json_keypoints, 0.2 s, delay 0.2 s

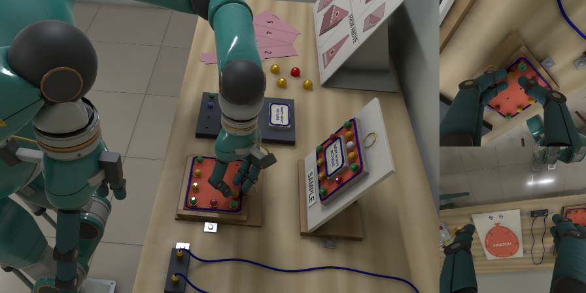R 359 -415 264, 0 0 -100, 0 100 0, 126, tips 0 -75 146, 12 74 147, -12 74 147. L 497 -105 48, 0 0 -100, -67 -74 0, 17, tips 0 18 146, 12 -18 147, -12 -15 147. Base. Camera 544 -755 744, -9 73 -68, 99 15 3
{"right": {"points": [358.7, -414.8, 384.3, 358.7, -487.8, 264.3, 358.7, -341.7, 264.3], "thumb": [0.0, -74.9, 145.6], "index": [11.5, 73.6, 146.7], "middle": [-11.5, 73.6, 146.7]}, "left": {"points": [496.5, -105.1, 167.9, 484.3, -119.0, 47.9, 509.1, -91.6, 47.9], "thumb": [0.0, 17.5, 145.8], "index": [11.5, -17.7, 146.8], "middle": [-11.5, -15.5, 146.9]}, "base": [0.0, 0.0, 0.000]}

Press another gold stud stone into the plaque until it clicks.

{"right": {"points": [358.7, -414.6, 384.3, 358.7, -487.6, 264.3, 358.7, -341.5, 264.3]}, "left": {"points": [520.3, -79.1, 160.0, 498.1, -103.9, 43.2, 522.8, -76.6, 38.6], "thumb": [0.0, 17.6, 145.7], "index": [11.5, -16.8, 146.8], "middle": [-11.5, -16.4, 146.9]}}
